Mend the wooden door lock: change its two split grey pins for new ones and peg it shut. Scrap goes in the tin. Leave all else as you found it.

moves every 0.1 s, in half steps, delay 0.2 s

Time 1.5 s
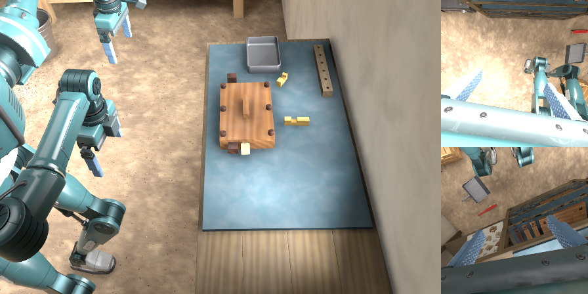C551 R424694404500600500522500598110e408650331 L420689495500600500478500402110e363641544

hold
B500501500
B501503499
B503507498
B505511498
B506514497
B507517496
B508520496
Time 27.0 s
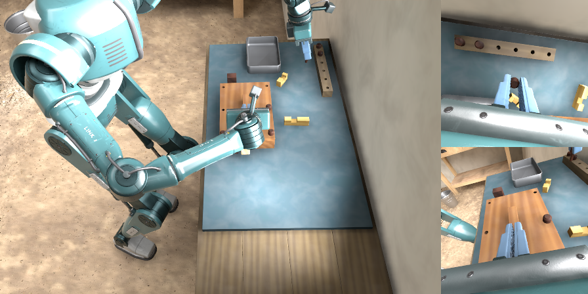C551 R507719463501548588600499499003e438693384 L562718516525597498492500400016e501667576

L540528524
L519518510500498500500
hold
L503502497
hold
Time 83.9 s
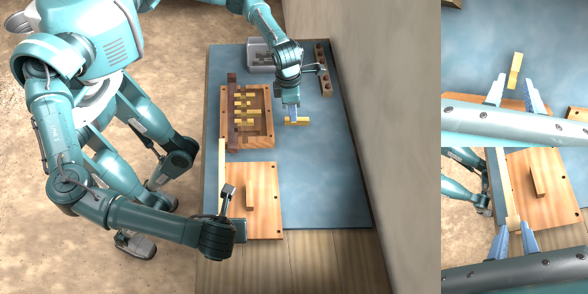C551 R488720370500580559600501499023e418673365 L541729462517599499492500400032e506676534

L499526501500500500475
L500516500
hold
hold
hold
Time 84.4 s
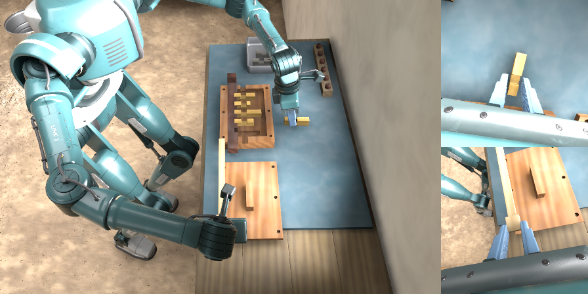C551 R488720370500580559600501499023e418673365 L541736462518598499492500400016e506679534

hold
L500496500
L499480499
L492460497
L465444488
L435440480501498499500
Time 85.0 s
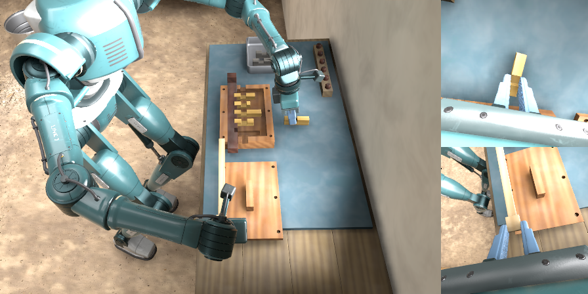C551 R488720370500580559600501499023e418673365 L540731462518598498492500400015e506677534

L405448471501496499500e502478487
L389466465501494501500
L385488463501494501500
L396506467501494501500
L424522477
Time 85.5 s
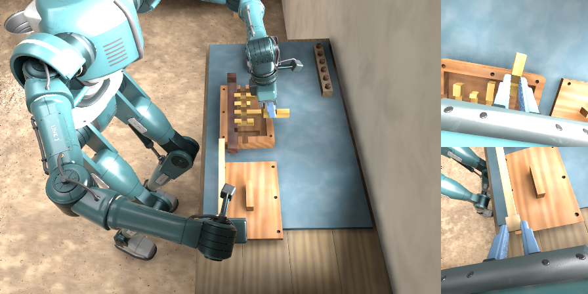C551 R488720370500580559600501499023e418673365 L515720454518598500495500400015e506674530

L457530487
L483522493
L496508498
hold
hold
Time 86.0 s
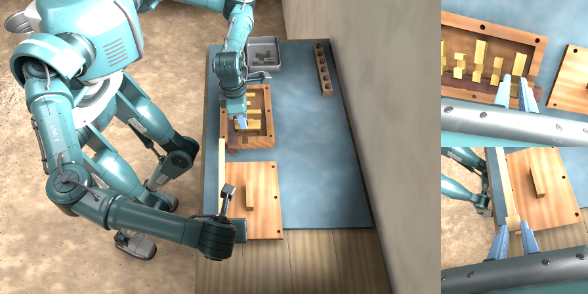C551 R488720370500580559600501499023e418673365 L504725450518598500497501400015e504678525

L500502500500498500500
L501504501497498500500
L503508503497498500500
L503510503
L500512500
L499512499500500497500
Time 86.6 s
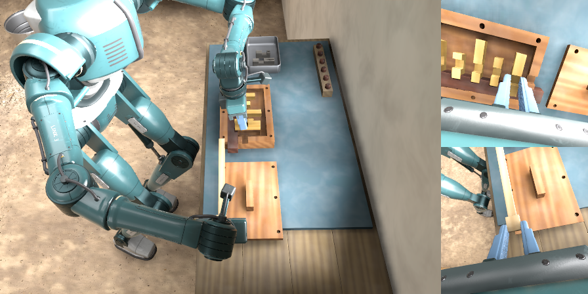C551 R488720370500580559600501499023e418673365 L504726451518598499498499400015e504679526

L499510499
L496510498500500497500
L494510500500500497500
L494510500500500497500
L497510500
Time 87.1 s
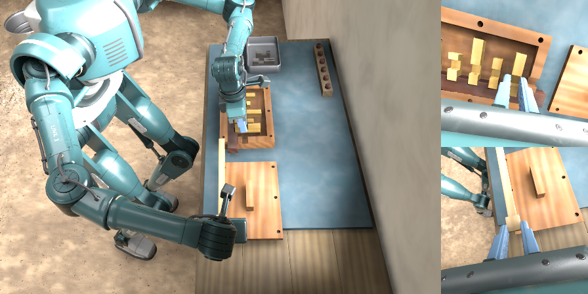C551 R488720370500580559600501499023e418673365 L503730451520598499498499400015e504680526

L500512500
L500512500
L503512500500500503500
L503510500500500506500
L503506500
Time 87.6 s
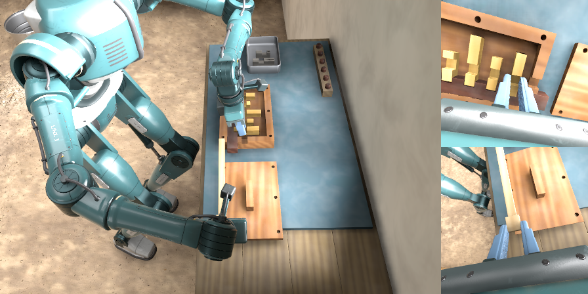C551 R488720370500580559600501499023e418673365 L503733451520598499498499400015e503682526

hold
hold
L500500500500500500500
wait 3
L500500500500500500511
hold
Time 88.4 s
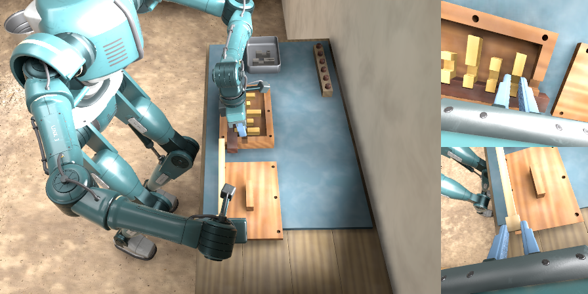C551 R488720370500580559600501499023e418673365 L503733451518598499498499400015e503682526

hold
hold
R501500504 L500498500500500500504
R506500522500500503500 L500486500
R511498546500500506500 L504472502
